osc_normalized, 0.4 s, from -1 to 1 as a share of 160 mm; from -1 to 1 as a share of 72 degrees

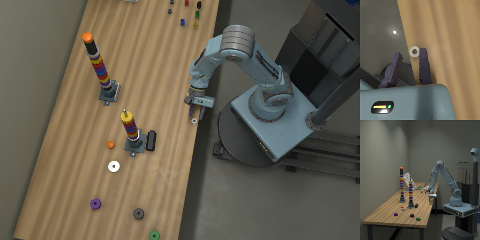R 377 -140 753, 58 47 -67, 62 -78 -1, 34. Base. Camera 760 268 2211, -21 -27 -94, -80 60 1

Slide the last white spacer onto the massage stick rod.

[0.026, 0.026, -0.039, 0.000, 0.000, 0.000, 0.05, 0.000, 0.000, 0.000]
